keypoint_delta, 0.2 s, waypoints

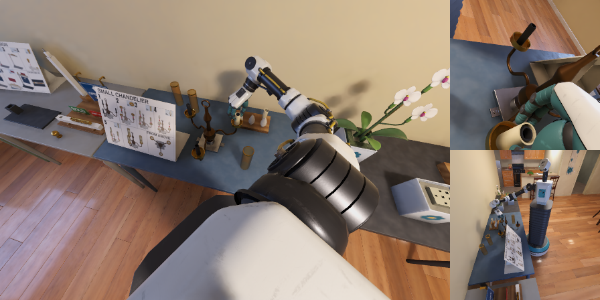R 67 557 544, 0 100 0, -87 0 -49, 25, tips 15 26 125, 24 66 125, 6 66 125, -10 43 56, -22 42 51. Base. Head -44 57. Camera 1473, 1 85 53, 100 -1 0

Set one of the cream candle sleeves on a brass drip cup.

R500500500514501508487501493t500492499i500508500m500508500r501496503l500500503 B500500500
